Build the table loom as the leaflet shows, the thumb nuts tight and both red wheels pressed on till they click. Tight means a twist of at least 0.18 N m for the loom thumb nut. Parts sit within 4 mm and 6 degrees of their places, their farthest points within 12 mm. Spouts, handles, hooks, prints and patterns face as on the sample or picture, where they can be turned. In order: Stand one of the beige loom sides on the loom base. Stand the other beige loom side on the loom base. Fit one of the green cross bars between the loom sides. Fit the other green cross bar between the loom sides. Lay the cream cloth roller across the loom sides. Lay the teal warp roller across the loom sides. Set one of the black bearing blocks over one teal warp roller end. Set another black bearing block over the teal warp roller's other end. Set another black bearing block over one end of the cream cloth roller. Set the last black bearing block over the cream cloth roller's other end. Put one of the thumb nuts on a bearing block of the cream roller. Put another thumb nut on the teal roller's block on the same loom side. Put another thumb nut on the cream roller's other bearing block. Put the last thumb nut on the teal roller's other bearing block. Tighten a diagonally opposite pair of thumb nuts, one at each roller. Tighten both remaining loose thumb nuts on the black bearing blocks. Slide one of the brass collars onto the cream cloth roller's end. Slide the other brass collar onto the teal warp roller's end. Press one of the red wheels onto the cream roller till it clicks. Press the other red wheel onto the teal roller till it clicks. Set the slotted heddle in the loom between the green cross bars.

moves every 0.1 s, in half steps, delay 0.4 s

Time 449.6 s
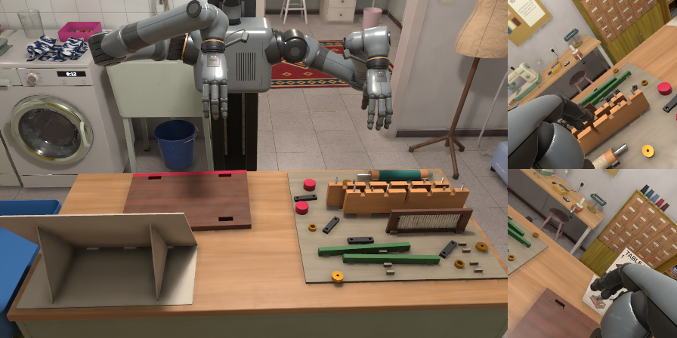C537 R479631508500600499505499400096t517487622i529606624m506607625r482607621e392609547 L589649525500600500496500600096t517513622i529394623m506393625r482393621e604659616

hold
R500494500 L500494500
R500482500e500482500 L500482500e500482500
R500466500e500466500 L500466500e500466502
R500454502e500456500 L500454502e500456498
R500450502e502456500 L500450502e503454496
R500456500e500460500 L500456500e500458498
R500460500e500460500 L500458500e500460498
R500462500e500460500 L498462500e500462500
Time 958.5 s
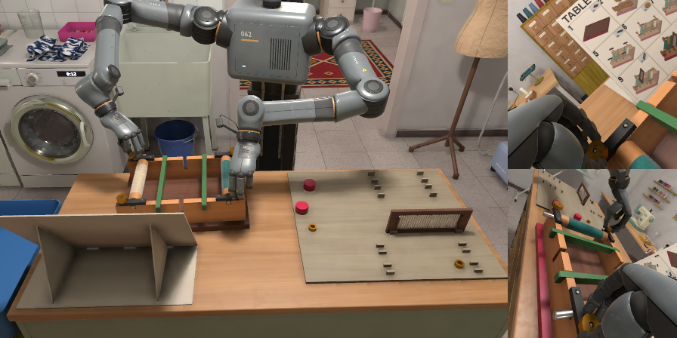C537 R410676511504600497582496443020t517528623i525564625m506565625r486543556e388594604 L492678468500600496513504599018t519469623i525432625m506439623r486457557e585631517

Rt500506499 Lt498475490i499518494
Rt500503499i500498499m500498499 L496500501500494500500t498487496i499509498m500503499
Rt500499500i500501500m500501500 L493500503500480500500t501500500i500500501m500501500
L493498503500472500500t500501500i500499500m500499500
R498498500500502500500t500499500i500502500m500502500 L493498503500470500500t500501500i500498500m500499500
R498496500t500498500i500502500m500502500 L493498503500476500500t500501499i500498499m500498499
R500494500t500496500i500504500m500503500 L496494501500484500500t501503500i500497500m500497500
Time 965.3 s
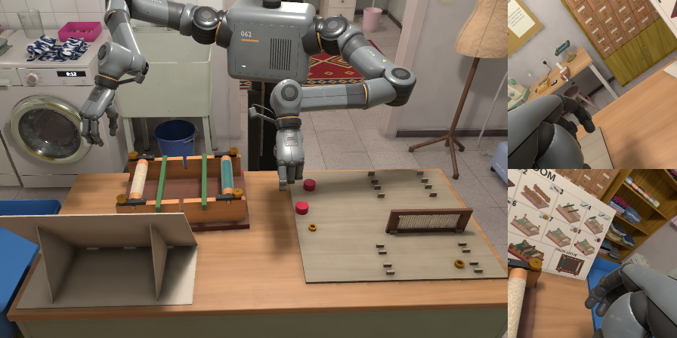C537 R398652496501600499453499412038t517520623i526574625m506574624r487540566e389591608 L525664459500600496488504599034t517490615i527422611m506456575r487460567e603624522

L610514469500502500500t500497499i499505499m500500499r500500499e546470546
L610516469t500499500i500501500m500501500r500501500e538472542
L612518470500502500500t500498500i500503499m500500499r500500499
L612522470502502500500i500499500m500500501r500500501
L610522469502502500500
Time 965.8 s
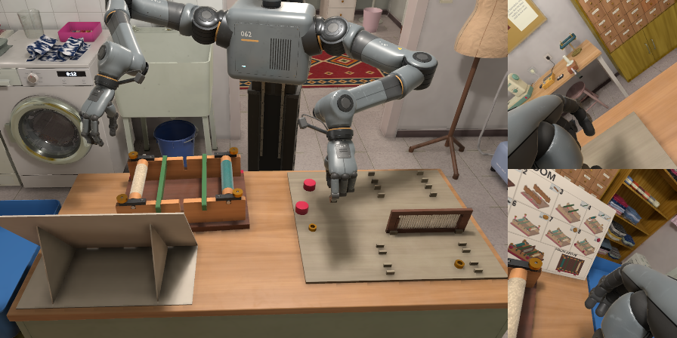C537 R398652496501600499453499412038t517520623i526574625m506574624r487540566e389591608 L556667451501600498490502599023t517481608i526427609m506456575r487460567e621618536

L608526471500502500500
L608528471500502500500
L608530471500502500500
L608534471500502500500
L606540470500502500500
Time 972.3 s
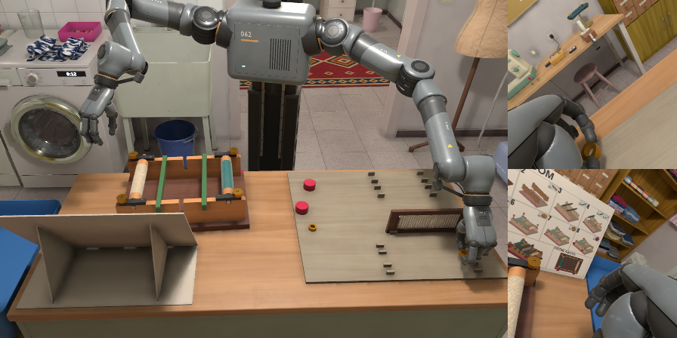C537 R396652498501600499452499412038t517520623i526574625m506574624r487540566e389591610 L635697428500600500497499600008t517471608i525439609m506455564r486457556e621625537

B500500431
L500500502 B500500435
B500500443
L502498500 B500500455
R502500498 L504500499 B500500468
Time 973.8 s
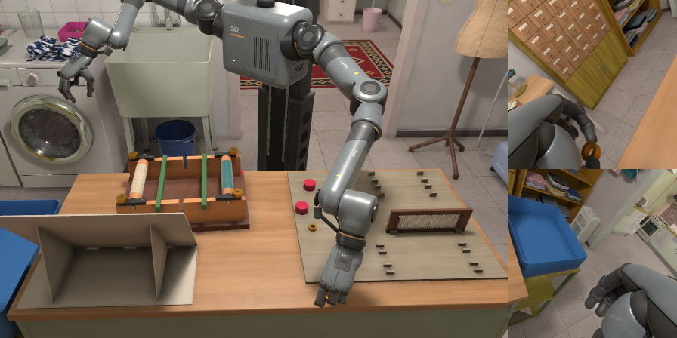C537 R358652559500600499419499441038t517520623i526574625m506574624r487540566e397591663 L546697396500600501539499592008t517471608i525439609m506455564r486457556e578625501

L479464522495504495500
L456452546489510488500
L437448569484514483500
L425454580481516482500
L420460584481518482500
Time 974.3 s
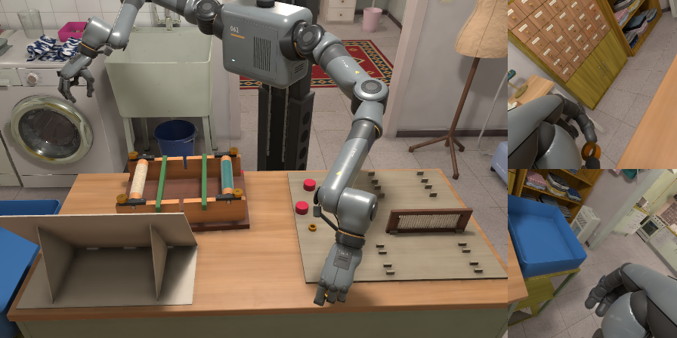C537 R358652559500600499419499441038t517520623i526574625m506574624r487540566e397591663 L545695397501600500539500592008t517471608i525439609m506455564r486457556e580623502

L418464584481518482500
L418468584479518482500
L420472584479518481500
L420472584481518480500
L420474584481518480500
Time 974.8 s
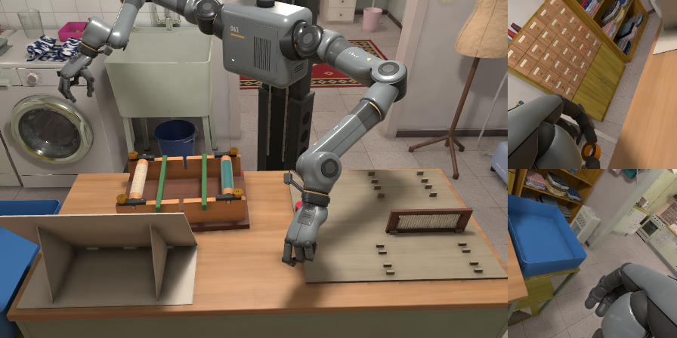C537 R358652559500600499419499441038t517520623i526574625m506574624r487540566e397591663 L529683415514598484552507585008t517471608i525439609m506455564r486457556e592614508

R500500498 L418476586481518480500e473518482
L418478586481518480500
R500500500 L418480584481518480500
R500500502 L418484584479520481500
L418484584478520479500
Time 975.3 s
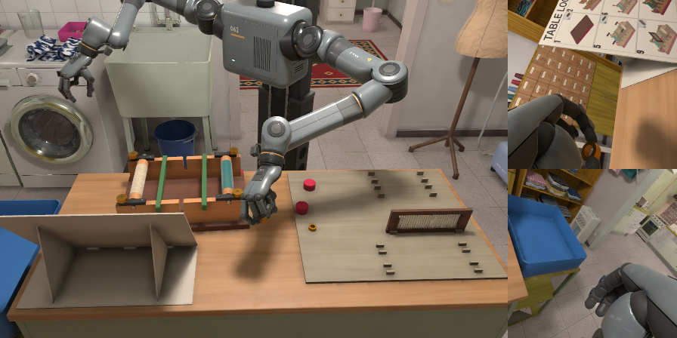C537 R358652559500600499419499441038t517520623i526574625m506574624r487540566e397591663 L507674437527588461567512573008t517471608i525439609m506455564r486457556e592615508

L418486586478518479500
L416488587478518479500e410538479
L416492587481518480500e403528483
L416492587481518480500
L418494584478520479500
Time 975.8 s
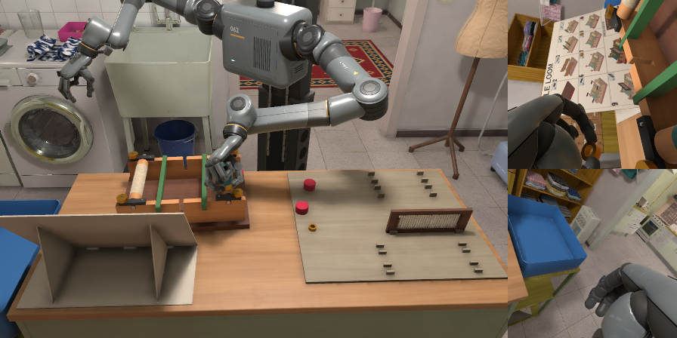C537 R358652559500600499419499441038t517520623i526574625m506574624r487540566e397591663 L484668460533572439581511557008t517471608i525439609m506455564r486457556e578626501

L418496584478520479500
L418498584478518479500e390512513
L418502584478520479500e389502519
L418506584479520481500e394500528
L417510582479520481500
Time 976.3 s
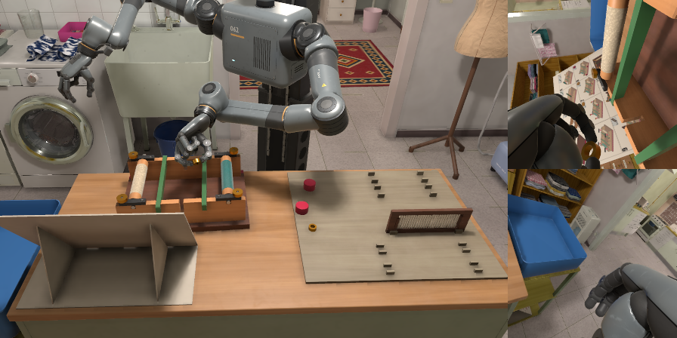C537 R358652559500600499419499441038t517520623i526574625m506574624r487540566e397591663 L463665481533554422591505542008t517471608i525439609m506455564r486457556e550635498

L419518580478520479500
L418526578478520479500t503491497i499511494
L421536571481520480500e419502557
L427548561481520482500e432504558
L442562541484516485500e451512553
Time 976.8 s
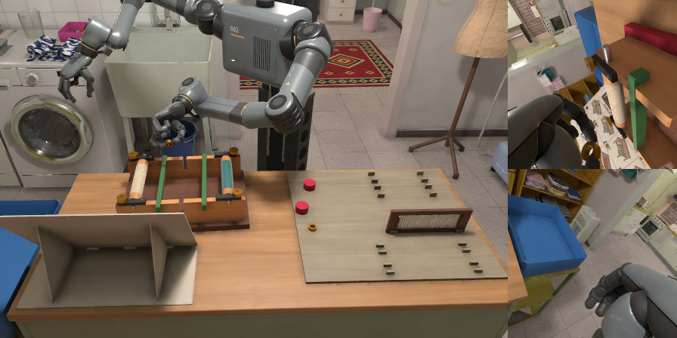C537 R358652559500600499419499441038t517520623i526574625m506574624r487540566e397591663 L437665506524526407597491523008t517471608i525439609m506455564r486457556e520637505

L462568520489510488500
R501498498 L482560502496506493500
L495544495
L501524494
hold
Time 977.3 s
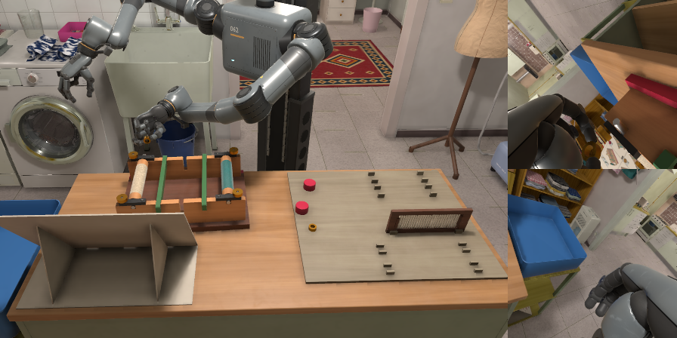C537 R358652559500600499419499441038t517520623i526574625m506574624r487540566e397591663 L417676523511503401597477510008t517471608i525439609m506455564r486457556e500639521

hold
R500500502 L500500502500502500500
hold
hold
L501500496
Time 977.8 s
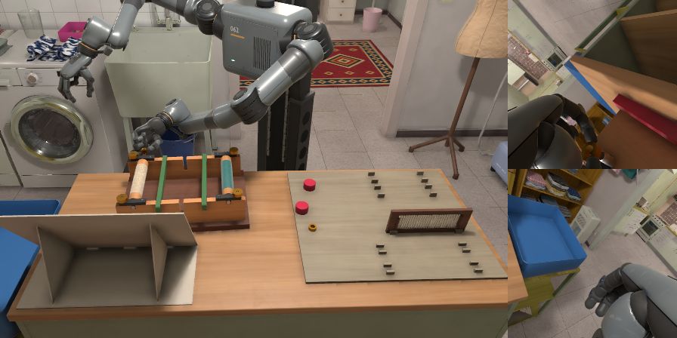C537 R358652559500600499419499441038t517520623i526574625m506574624r487540566e397591663 L414685523508501400596474508008t517471608i525439609m506455564r486457556e498642525

L501502494500502500500
L502502491498502500500
L502502491498502500500
L502502493
L502502493500502500500
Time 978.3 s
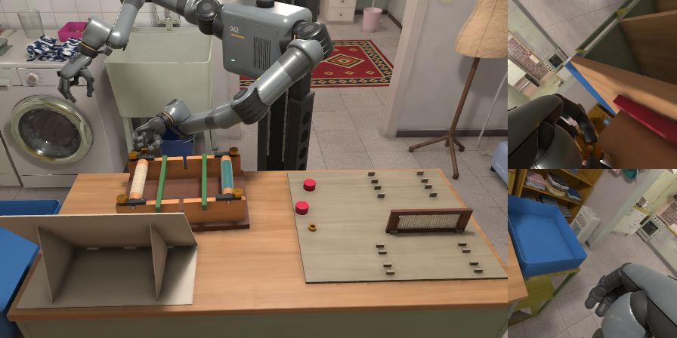C537 R358652559500600499419499441038t517520623i526574625m506574624r487540566e397591663 L414686523508501400596474507008t517471608i525439609m506455564r486457556e499642525

hold
L501500494
L500500492
L501500489
L501498489
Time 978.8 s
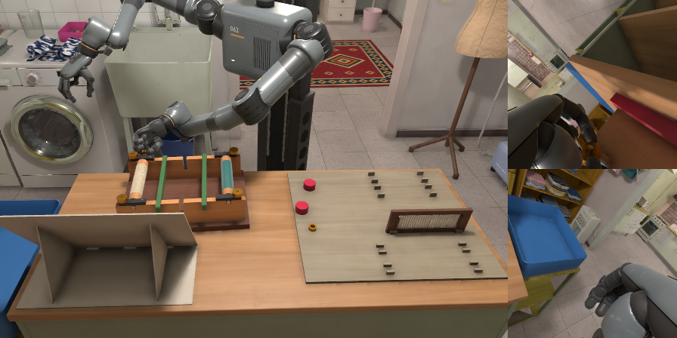C537 R358652559500600499419499441038t517520623i526574625m506574624r487540566e397591663 L414686521506500400596474505008t517471608i525439609m506455564r486457556e500642523

L501498489
R500500500 L501500487
L503500487
R500500500 L503500489
L500500492
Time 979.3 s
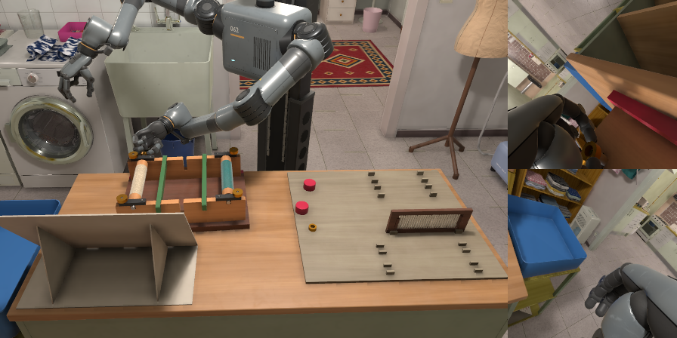C537 R358652559500600498419499441038t517520623i526574625m506574624r487540566e397591663 L414686519505500400596474505008t517471608i525439609m506455564r486457556e500641522

L500500492
L501500489
hold
hold
hold
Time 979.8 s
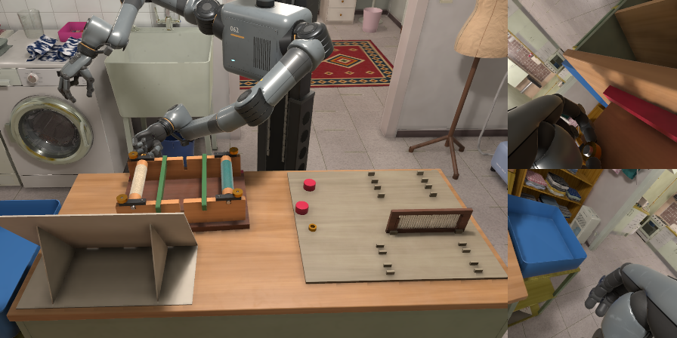C537 R358652559500600499419499441038t517520623i526574625m506574624r487540566e397591663 L415686516505500400596474505008t517471608i525439609m506455564r486457556e502641520

hold
L500498498
L501498498
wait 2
L500500498
hold
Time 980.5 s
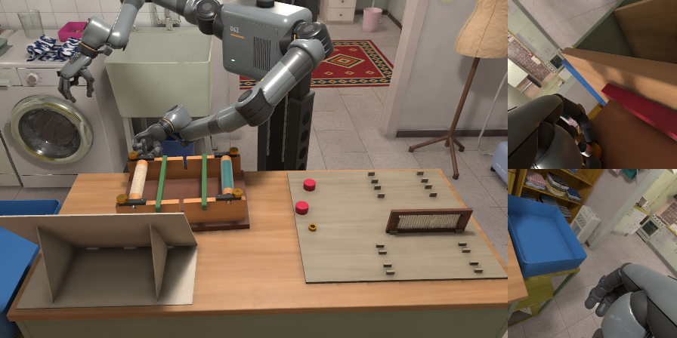C537 R358652559500600499419499441038t517520623i526574625m506574624r487540566e397591663 L415686514505500400596474505008t517471608i525439609m506455564r486457556e502641520

hold
L501500498
hold
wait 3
Lt502493498i499508495
Lt501498499i500503498
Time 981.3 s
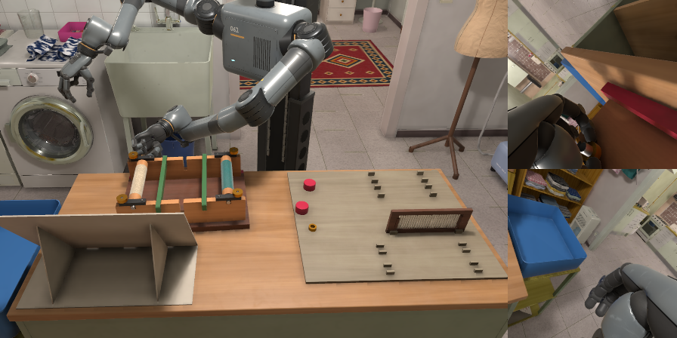C537 R358652559500600498419499441038t517520623i526574625m506574624r487540566e397591663 L415686514505500400596474505008t517471608i525439609m506455564r486457556e502641519

Lt500501500i500499500
Lt500502500
Lt500502500i500498500
Lt500503500i500497500
Lt500506501i501493500m500500502r500501502
Lt500509501i501492500m500501505r500501505
Lt500509501m500502507r500503507
Lt500507500m500501508r500502507
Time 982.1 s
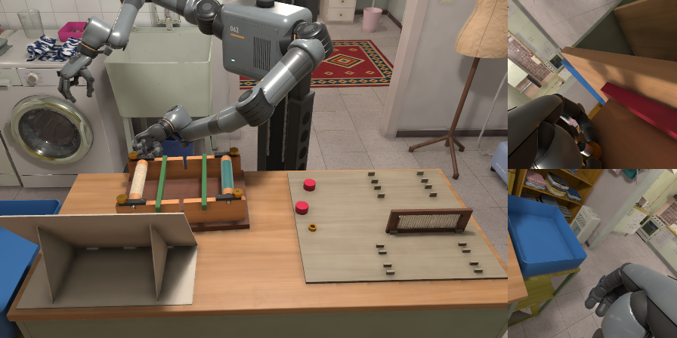C537 R358652559500600499419499441038t517520623i526574625m506574624r487540566e397591663 L415686514506500400596474505010t517473608i525437609m506455564r486457556e502641519

Lt500505500m500500506r500501505
Lt500502500r500500503
Lt500501500m500500502r500500502
Lt500499500
Lm500500501
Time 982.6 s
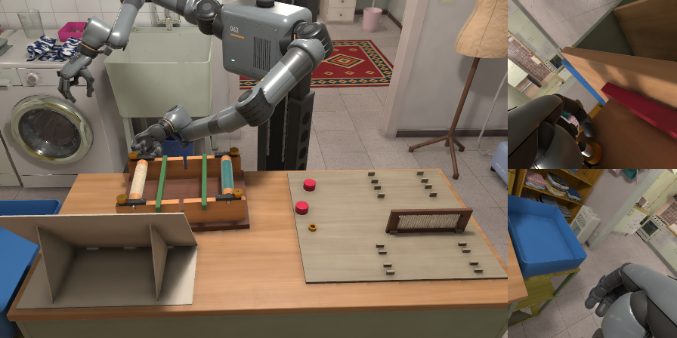C537 R358652559500600498419499441038t517520623i526574625m506574624r487540566e397591663 L415686514506500400596474505023t517482608i526429609m506457570r487460563e502641519

Lt500498500
Lt500498500
Lt500498500
L501500498t500498500
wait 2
Lt500499500m500499501
L500500502
L498500527e490498511
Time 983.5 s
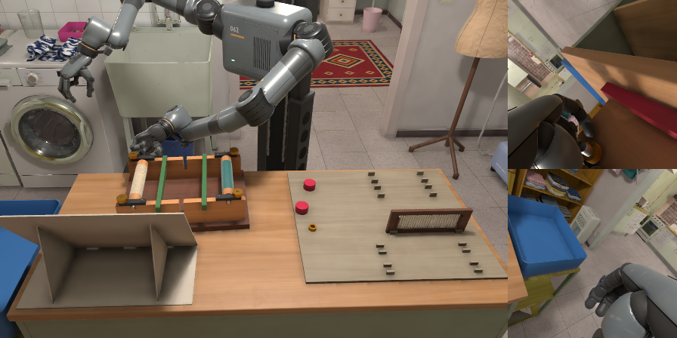C537 R358652559500600498419499441038t517520623i526574625m506574624r487540566e397591663 L415686514506500400596474505022t517481607i526428609m506456575r487460566e502641519

L499498554500500502500
R500500502 L509488562507500502500t500499500m500501500
L523478552515498502500
L547468523524496504500
L569460495530496505500
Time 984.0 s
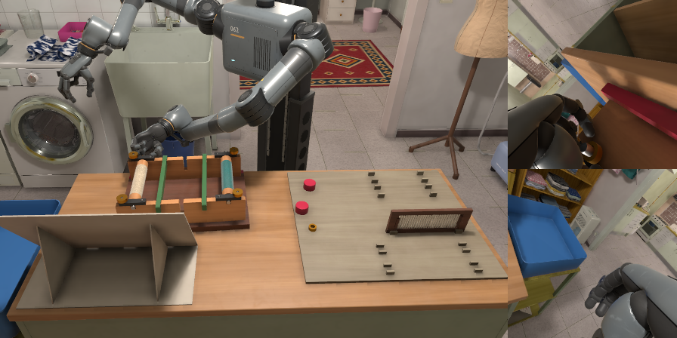C537 R358652559500600499419499441038t517520623i526574625m506574624r487540566e397591663 L415686516506500400596474505022t517480607i526428609m506456575r487460566e501641520

L585456467535496508500e581484427
L594456448539494507500e605480423
R501498498 L600460438539494507500e623482433
L600466436537494507500e637478444
R500500502 L599474434537494507500e646470458
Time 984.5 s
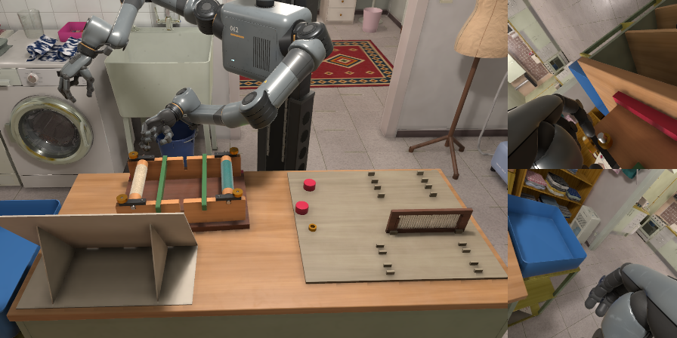C537 R358652559500600498419499441038t517520623i526574625m506574624r487540566e397591663 L424680526507518402597476502020t517479607i526428609m506456575r487460566e507641515

L599480432536494505500e652462475
L601484432534494506500e659450492
L598490437532494506500e650434508
L573494453526496504500e613444517
L548498470515496502500
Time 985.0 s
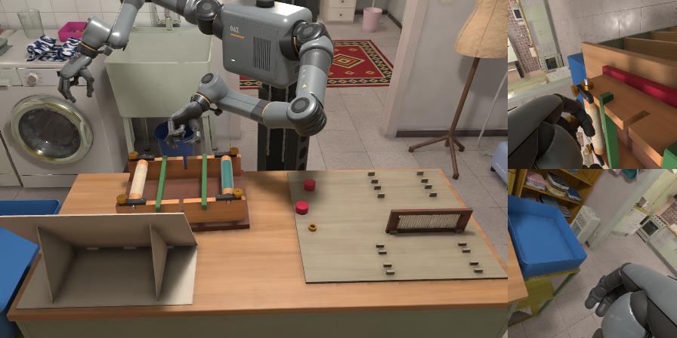C537 R358652559500600498419499441038t517520623i526574625m506574624r487540566e397591663 L451671510508552415599483499020t517479607i526428609m506456575r487460566e542635498

L536500477511498502500e556502525
L530500478513498501500e557556540
L536502477513498501500e553590555
L546504470513498501500e552596568
L563504462515496502500e560572576
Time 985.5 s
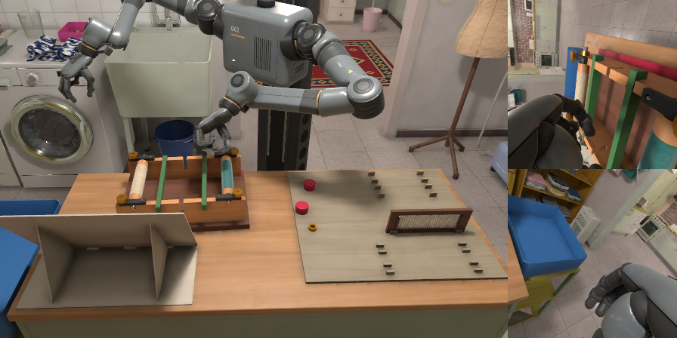C537 R358652559500600498419499441038t517520623i526574625m506574624r487540566e397591663 L473670497508573432599488499020t517479607i526428609m506456575r487460566e577621500

R501500498 L571506456519494503500e570520565
L579510452524494504500e573470552
R500500500 L592514446528496505500e575444552
L601518442530496505500e567444554
L602524444530494505500e549460548
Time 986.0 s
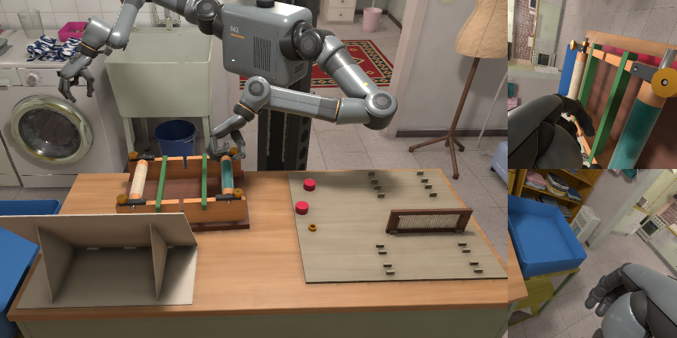C537 R358652559500600499419499441038t517520623i526574625m506574624r487540566e398591663 L485670490508582443599490499020t517479607i526428609m506456575r487460566e593640516

L600530445528494505500e533484541
R498500500 L598536447528496505500e520500532
L599544449530496505500e510512522
L598552453528496504500
L588558458526498504500
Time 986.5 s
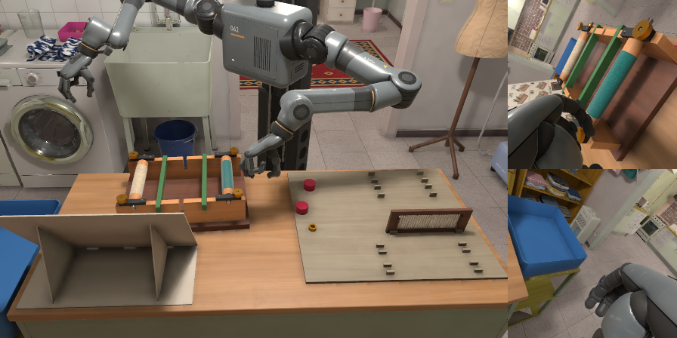C537 R358652559500600498419499441038t517520623i526574625m506574624r487540566e397591663 L510676477505594467600495501020t517479607i526428609m506456575r487460566e611629530

L574566465521498503500
L553564474515498501500
L530552487508500500500
L511532495
L502514500
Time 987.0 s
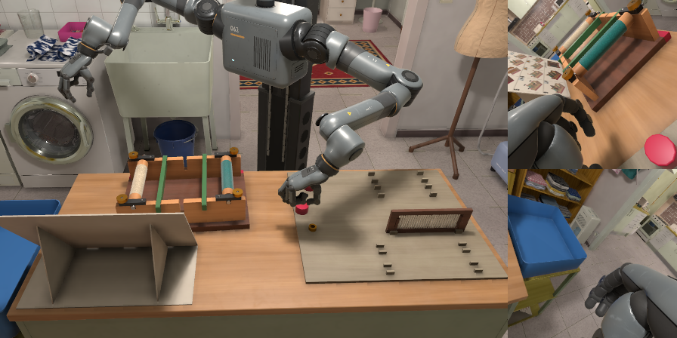C537 R358652559500600498419499441038t517520623i526574625m506574624r487540566e397591663 L536689464501600493600500504020t517479607i526428609m506456575r487460566e613633536

hold
hold
hold
hold
hold
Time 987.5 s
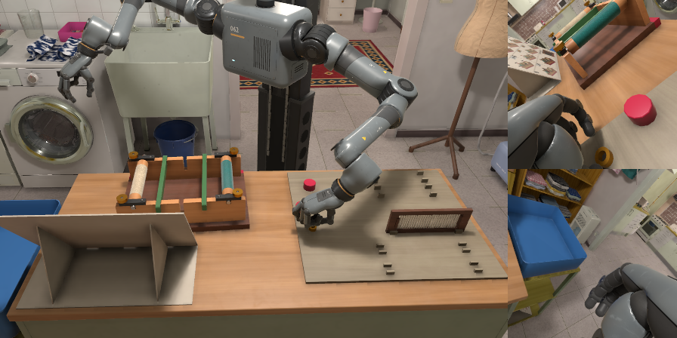C537 R358652559500600499419499441038t517520623i526574625m506574624r487540566e397591663 L544701460500600500600500504020t517479607i526428609m506456575r487460566e610637534

L502500501
hold
hold
hold
L496512501
L494526501
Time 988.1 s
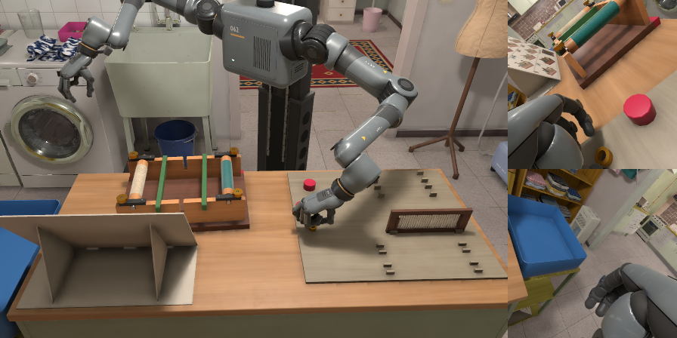C537 R358652559500600499419499441038t517520623i526574625m506574624r487540566e397591663 L545701460500600500600500504020t517479607i526428609m506456575r487460566e610637534

L496528501
L500522500
L502516501
L500510502
hold
L500502500
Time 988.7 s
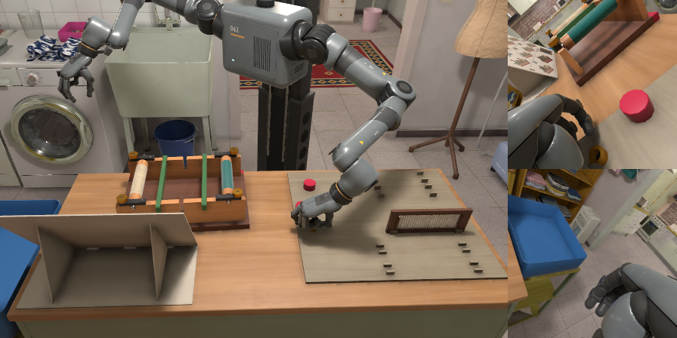C537 R358652559500600499419499441038t517520623i526574625m506574624r487540566e397591663 L544705461500600500600500504020t517479607i526428609m506456575r487460566e609639534

hold
hold
Lt500495500i500505500
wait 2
Li500505500
Lt500498500i500505500
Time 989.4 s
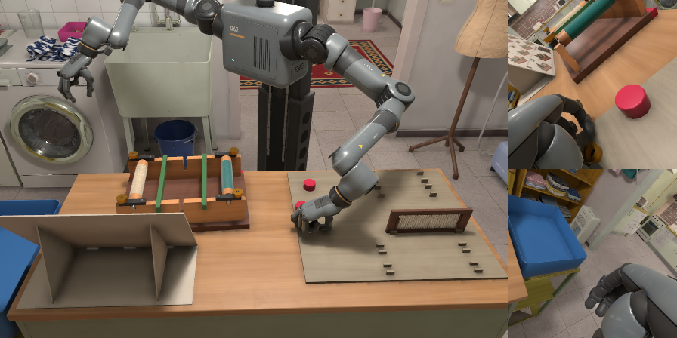C537 R358652559500600498419499441038t517520623i526574625m506574624r487540566e397591663 L544707461500600500600500504020t517479607i526429609m506456575r487460566e609640534

hold
Lt500497500i500505500
Lt500497500i500504500
Lt500501500i500500501
Lt500498499i500502498m500500498r500500499
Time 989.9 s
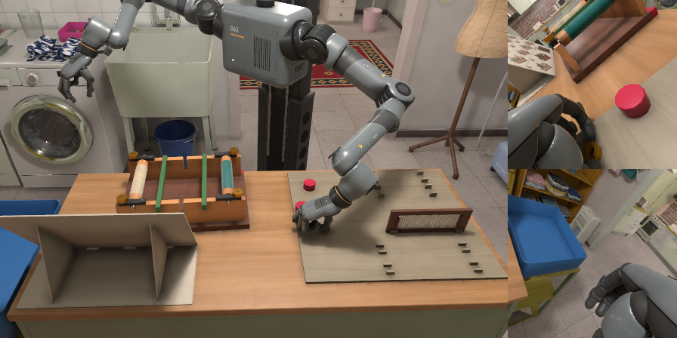C537 R358652559500600499419499441038t517520623i526574625m506574624r487540566e397591663 L544707461500600500600500504012t518474607i526435609m506456575r487460566e609640534

Lt501494498i500505497m500500497r500500497
Lt501491497i499507496
Lm500500497r500500497
Lt501492497i499509496m500500497r500500497
Lm500500497r500500497
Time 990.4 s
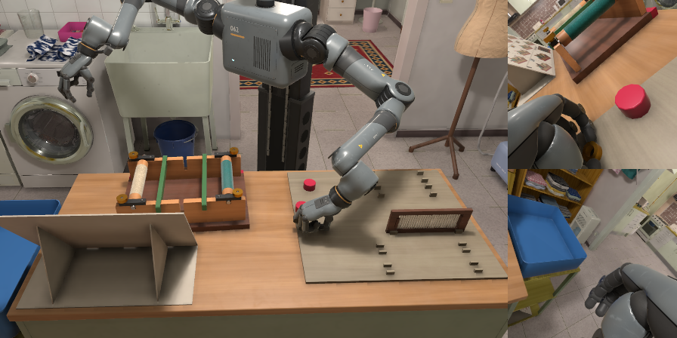C537 R358652559500600499419499441038t517520623i526574625m506574624r487540566e397591663 L544707461500600500600500504009t517473607i525439608m506456574r487460566e609640534

Lm500500497r500500497
Lm500500497r500500497
L494490501500500498500
L484468502497504495500m500500497r500499498
L462444503489512488500
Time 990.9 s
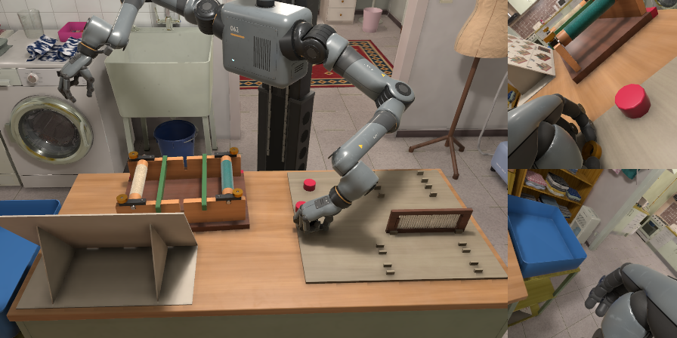C537 R358652559500600498419499441038t517520623i526574625m506574624r487540566e397591663 L544707461500600500600500504007t517471607i525439609m506456570r487460561e609640534

L434424510480520478500
L414416519474526471500m500499498r500499499
L408420527473528467500
L411426532472530468500
L416432537471530468500m500500499r500499499
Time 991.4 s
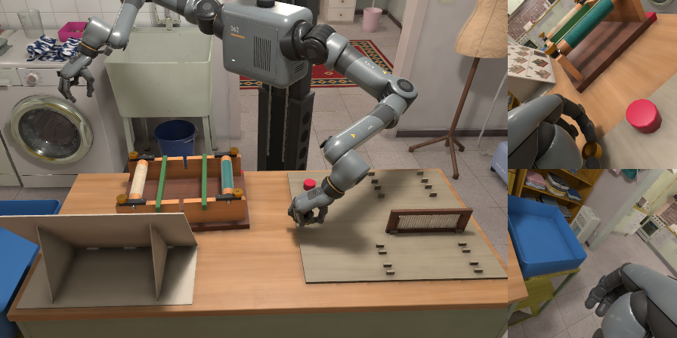C537 R358652559500600499419499441038t517520623i526574625m506574624r487540566e397591663 L538699461507600494600493498007t517471607i525439609m506456566r487459558e609637533

R502500500 L423436546471530468500
L426440551472530470500
L428446559474530469500
L432452566473530467500
L435458572472530468500
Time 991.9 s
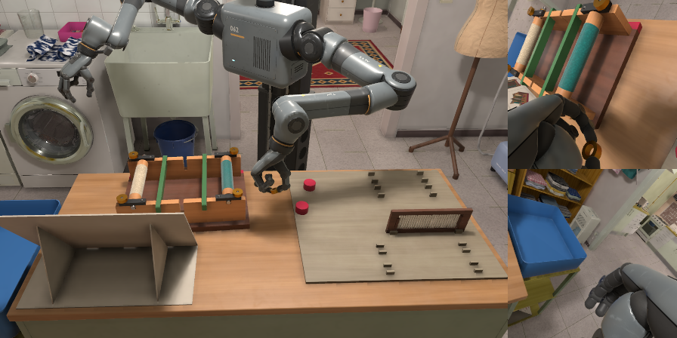C537 R358652559500600499419499441038t517520623i526574625m506574624r487540566e397591663 L515678469531588463589460478007t517471607i525439609m506455564r487458557e602625518

L439464579472532468500
L445470586472532468500e387506460
L450476591471530466500e381480461
L457486593473528467500e378444464
L463496592476528471500e371410476
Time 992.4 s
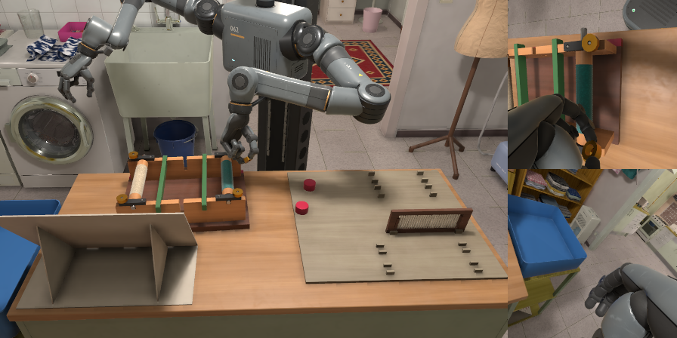C537 R358652559500600499419499441038t517520623i526574625m506574624r487540566e397591663 L498664483538565435567432470007t517471607i525439609m506455564r486457556e581628503

L469506592476526469500e358394492
Re502496500 L472522597474528469500e337398517
L478540596474528469500e331420548
L485560580477524473500e349452564
L490578560485518479500e374478574
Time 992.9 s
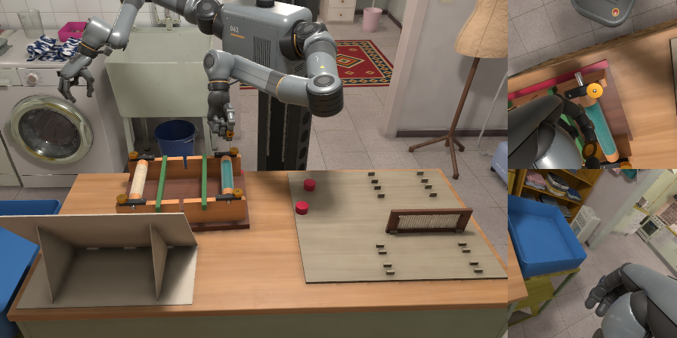C537 R358652559500600499419499441038t517520623i526574625m506574624r487540566e397591663 L484658509530530409531407479007t517471607i525439609m506455564r486457556e548618494

L496594532490512486500e400486572
Re498504500 L500592508496508491500e427492565
L501572496499506496500e455496544
L501546494e476494527
L501520496e491496513
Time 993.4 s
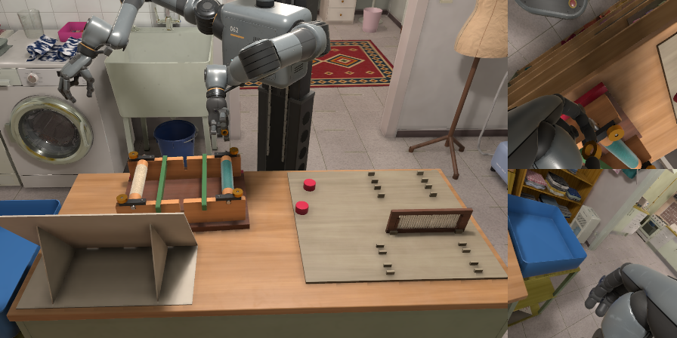C537 R358652559500600499419499441038t517520623i526574625m506574624r487540566e398591663 L478673530513503401503400497007t517471607i525439609m506455564r486457556e505600507

L500504500
L500498500
hold
hold
L501500496502500500500
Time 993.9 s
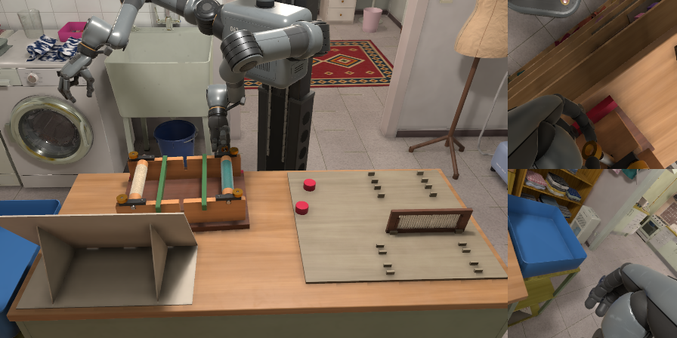C537 R358652559500600499419499441038t517520623i526574625m506574624r487540566e397591663 L479687529510501400500400499007t517471607i525439609m506455564r486457556e493599518

L502500493504500499500
L502500491
L502498491504502501500
L502498491
L502500491504500499500
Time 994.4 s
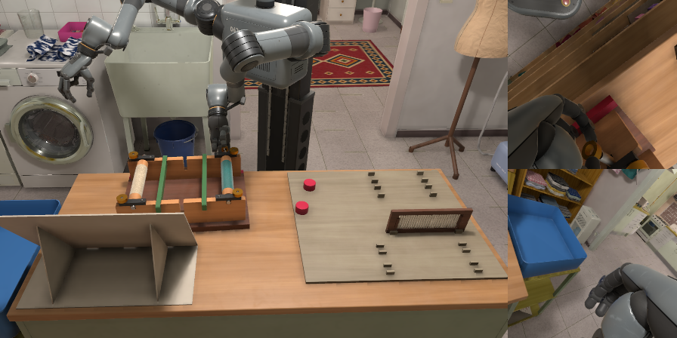C537 R358652559500600498419499441038t517520623i526574625m506574624r487540566e397592663 L479686529510502401500400498007t517471607i525439609m506455564r486457556e494598518

L501500494502500500500
L501500496
L501500494
L501500489
L501500487t502493498i499510494
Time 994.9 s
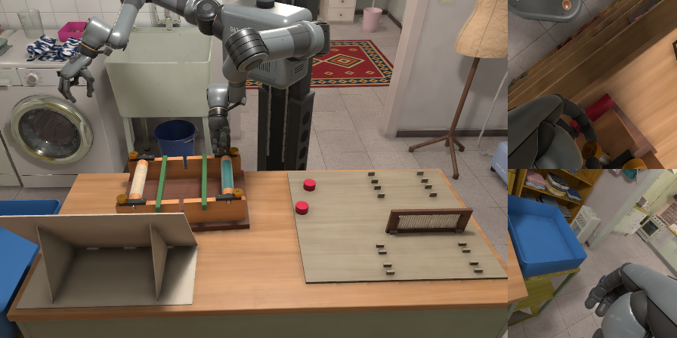C537 R358652559500600499419499441038t517520623i526574625m506574624r487540566e397592663 L479686527509506401500400494007t517471607i525439609m506455564r486457556e496596515

L501500489
L501500489
L501498489
L501498489
L501500489
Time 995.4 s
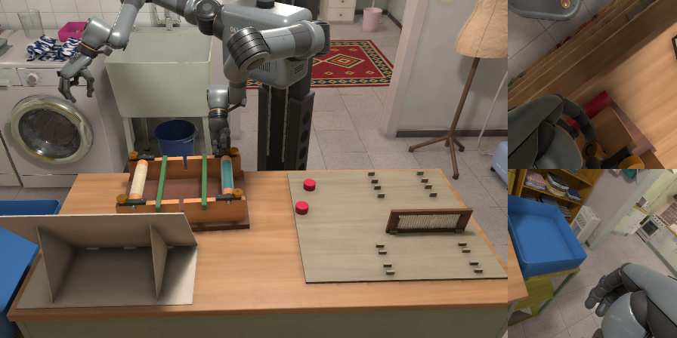C537 R358652559500600499419499441038t517520623i526574625m506574624r487540566e397592663 L479687524509505401500400495007t517471607i525439609m506455564r486457556e497596514

L501500489
L500500490
hold
hold
L500498500t501493498i499509495
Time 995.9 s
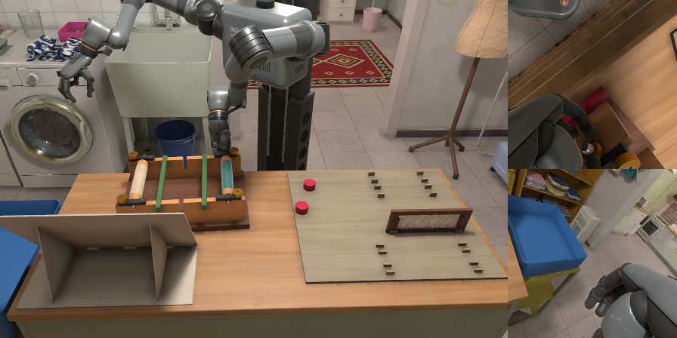C537 R358652559500600499419499441038t517520623i526574625m506574624r487540566e397592663 L480687521509506401500400494007t518471607i525439609m506455564r486457556e499594513

Lt501497499i500504498
Lt500501500i500499500
hold
Lt500502500i500498500
Lt500503500i500498500
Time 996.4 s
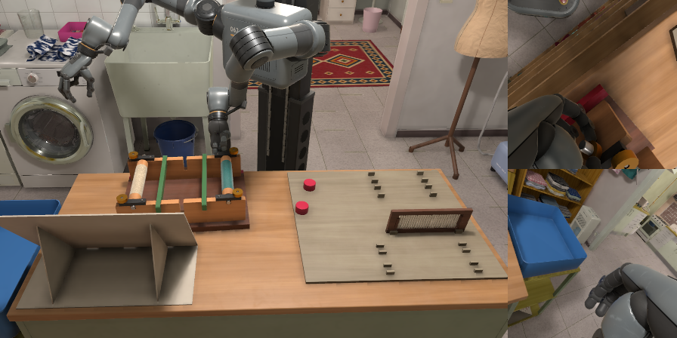C537 R358652559500600499419499441038t517520623i526574625m506574624r487540566e397592663 L479686520509506401500400494007t518471607i525439609m506455564r486457556e499594513

Lt500505501i500496499
Lt500508502i501491500m500501505r500501504
Lt500507501i501493500m500502507r500502506
Lt500505500m500501509r500502508
Lt500500499
